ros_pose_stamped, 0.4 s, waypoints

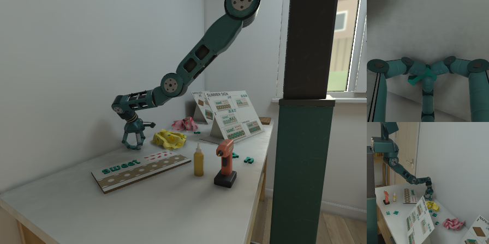R 557 106 -2, 0 0 -100, -18 98 0, 10, tips 0 -12 137, 12 7 137, -12 7 137. Base. Camera -142 619 287, 60 -78 -19, -80 -61 -3
pose: {position: {x: 0.5567, y: 0.1056, z: -0.0016}, orientation: {x: -0.091, y: 0.996, z: -0.001, w: 0.001}}
gripper: {position: 0.0099}
thumb: {thumb_x: 0.0000, thumb_y: -0.0123, thumb_z: 0.1367}
index: {index_x: 0.0122, index_y: 0.0070, index_z: 0.1368}
middle: {middle_x: -0.0116, middle_y: 0.0067, middle_z: 0.1369}
base: {forward: 0.0000, left: 0.0000, turn_left: 0.000}

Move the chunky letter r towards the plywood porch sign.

pose: {position: {x: 0.5567, y: 0.1055, z: -0.0025}, orientation: {x: -0.091, y: 0.996, z: -0.001, w: 0.001}}
gripper: {position: 0.0000}
thumb: {thumb_x: 0.0000, thumb_y: -0.0101, thumb_z: 0.1339}
index: {index_x: 0.0072, index_y: 0.0040, index_z: 0.1328}
middle: {middle_x: -0.0066, middle_y: 0.0037, middle_z: 0.1330}
base: {forward: -0.0002, left: 0.0000, turn_left: 0.000}
